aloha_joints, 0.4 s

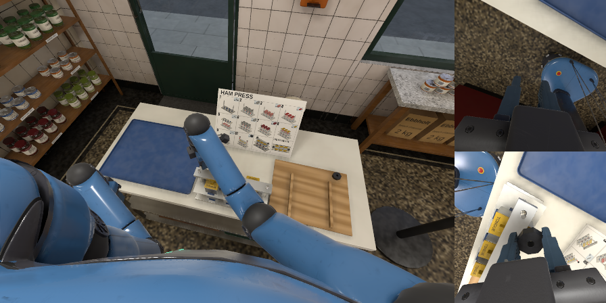R joints -47 33 82 0 -112 -79, 453 178 1089, 3 3 -100, 81 58 5, 36. L joints 56 0 110 0 -110 -43, 274 504 983, 0 0 -100, 23 -97 0, 30. Torso joints 831. Base. Camera 99 14 1744, 54 10 -84, 19 -98 0
[0.980, -0.003, 1.923, -0.001, -1.917, -0.747, 0.32, -0.813, 0.576, 1.433, -0.001, -1.962, -1.382, 0.38, 0.831, 0.000, 0.000, 0.000]

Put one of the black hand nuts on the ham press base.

[0.979, -0.003, 1.924, -0.001, -1.917, -0.746, 0.32, -0.875, 0.592, 1.375, 0.002, -1.958, -1.527, 0.27, 0.831, 0.000, 0.000, 0.000]
